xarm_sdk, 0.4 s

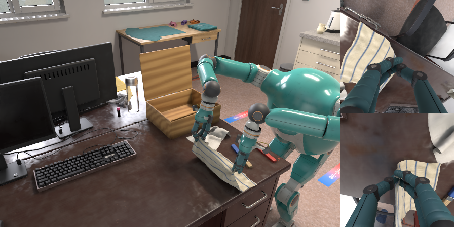R 621 -114 128, 24 0 -97, -97 -1 -24, 0, tips 0 -5 146, 12 1 145, -12 5 148. L 622 125 131, 25 -1 -97, 85 48 21, 0, tips 0 -7 141, 12 3 143, -12 -4 147. Base. Camera 1247 599 810, -48 -72 -51, -83 55 1
right.set_servo_cartesian([621.0, -114.4, 127.6, -166.0, -0.2, -89.3])
right.set_gripper_position(0)
right.move_thumb(0.0, -4.8, 145.6)
right.move_index(11.5, 1.4, 145.5)
right.move_middle(-11.5, 4.7, 148.1)
left.set_servo_cartesian([621.8, 125.3, 131.1, 167.5, 7.3, 118.0])
left.set_gripper_position(0)
left.move_thumb(0.0, -6.9, 140.8)
left.move_index(11.5, 3.4, 143.4)
left.move_middle(-11.5, -4.2, 147.0)
base.move(0.0, 0.0, 0.0)

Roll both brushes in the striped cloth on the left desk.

right.set_servo_cartesian([656.3, -114.3, 99.3, -165.8, -0.2, -89.3])
right.move_thumb(0.0, 11.1, 136.7)
right.move_index(11.5, -8.8, 140.5)
right.move_middle(-11.5, -10.9, 140.1)
left.set_servo_cartesian([656.7, 126.2, 101.9, 167.3, 7.3, 118.0])
left.move_thumb(0.0, -25.4, 127.3)
left.move_index(11.5, 18.4, 134.2)
left.move_middle(-11.5, 18.5, 133.4)
